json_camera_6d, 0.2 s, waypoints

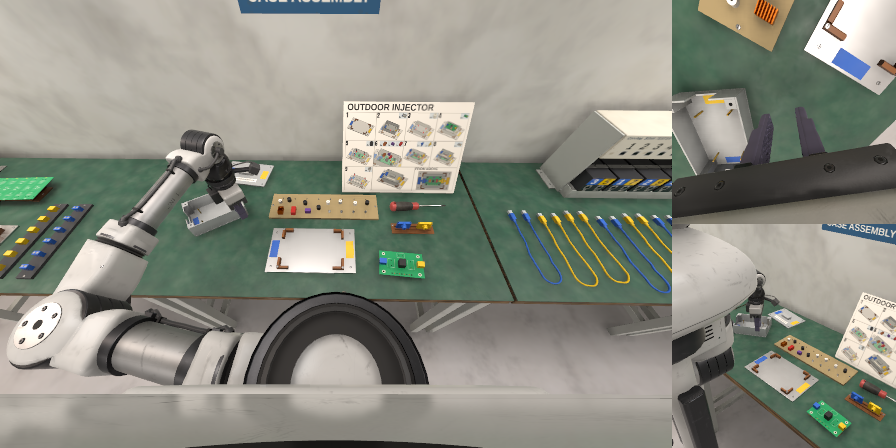R -285 -38 668, 0 57 82, 64 63 -44, 28. Base. Head 0 55. Camera 629, 0 -57 -82
{"arm": {"position": [-0.285, -0.038, 0.668], "rotation": [0.767, -0.530, 0.361, 0.641, 0.631, -0.437], "gripper": 0.028}, "base": [0.000, 0.000, 0.000], "head": [0.001, 0.960]}

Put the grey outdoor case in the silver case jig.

{"arm": {"position": [-0.338, -0.039, 0.687], "rotation": [0.815, -0.479, 0.325, 0.579, 0.670, -0.464], "gripper": 0.028}, "base": [0.000, 0.000, 0.000], "head": [-0.001, 0.959]}
